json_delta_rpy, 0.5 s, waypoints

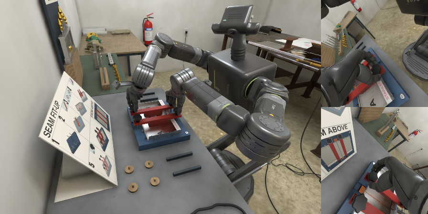R 567 -41 897, 0 0 -100, 13 -99 0, 33, tips 15 23 124, 24 71 125, 6 71 126, -9 41 56, -22 41 51. L 378 39 896, -1 0 -100, 20 98 0, 32, tips 16 -23 124, 24 -70 126, 6 -70 125, -10 -42 56, -22 -42 51. Base. Camera 677 658 1353, -28 -79 -55, -95 32 2

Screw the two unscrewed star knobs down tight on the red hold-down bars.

{"right": {"position": {"x": -0.9, "y": -0.3, "z": 0.2}, "rotation": {"roll": -0.1, "pitch": 0.1, "yaw": -6.0}, "grip": 0.47, "thumb": {"thumb_x": 0.3, "thumb_y": -5.8, "thumb_z": -0.1}, "index": {"index_x": -0.1, "index_y": 5.5, "index_z": -0.1}, "middle": {"middle_x": 0.0, "middle_y": 6.8, "middle_z": -1.1}, "ring": {"ring_x": -0.3, "ring_y": -1.8, "ring_z": 4.1}, "little": {"little_x": 0.9, "little_y": -1.2, "little_z": 5.0}}, "left": {"position": {"x": -0.9, "y": -0.5, "z": 0.4}, "rotation": {"roll": 0.0, "pitch": -0.5, "yaw": -6.9}, "grip": 0.48, "thumb": {"thumb_x": -1.3, "thumb_y": 7.3, "thumb_z": 0.0}, "index": {"index_x": -0.1, "index_y": -7.3, "index_z": 0.0}, "middle": {"middle_x": 0.0, "middle_y": -7.1, "middle_z": -0.1}, "ring": {"ring_x": 1.0, "ring_y": 3.0, "ring_z": 3.0}, "little": {"little_x": 1.0, "little_y": 2.0, "little_z": 3.0}}, "base": {"forward": 0.1, "left": 0.1, "turn_left": 0.0}}
